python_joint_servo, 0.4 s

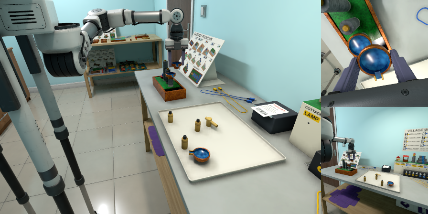R joints -71 104 89 95 75 90 -96, 730 197 983, 0 0 -100, 95 -31 0, 54. Torso joints 629. Base. Camera 315 -689 1262, 29 83 -48, 93 -35 -4
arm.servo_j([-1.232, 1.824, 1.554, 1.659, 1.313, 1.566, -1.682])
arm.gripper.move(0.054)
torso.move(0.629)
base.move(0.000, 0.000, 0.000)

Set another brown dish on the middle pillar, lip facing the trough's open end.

arm.servo_j([-1.340, 1.831, 1.573, 1.628, 1.310, 1.559, -1.782])
arm.gripper.move(0.042)
